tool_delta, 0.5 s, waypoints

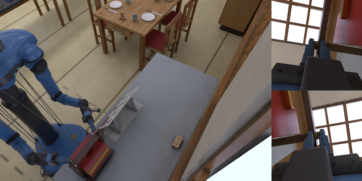R -417 1230 340, 100 0 -5, 0 -100 0, 16. L -288 1230 548, 45 0 -90, 0 100 0, 16. Base. Camera 1531, 0 82 58, 100 0 0

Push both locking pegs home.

R497500504501500500484 L500500501500500500484 B500500500
